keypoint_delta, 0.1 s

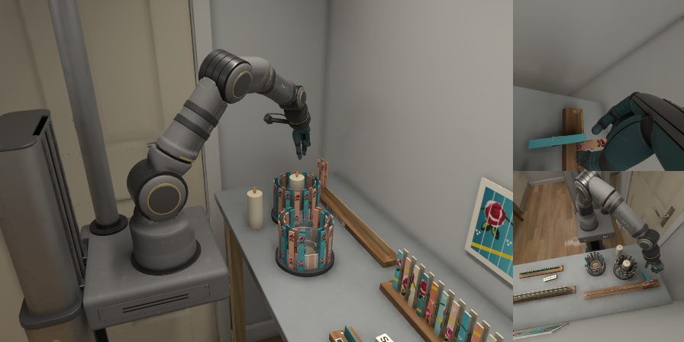R 129 486 1143, 4 99 -12, 43 9 90, 15, tips 13 20 104, 13 58 106, 5 36 62. Base. Camera 634, -1 43 90, 100 2 0

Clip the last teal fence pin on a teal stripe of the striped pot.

R499521520517499502493499500t500500501i500500500m500500499 B500500500
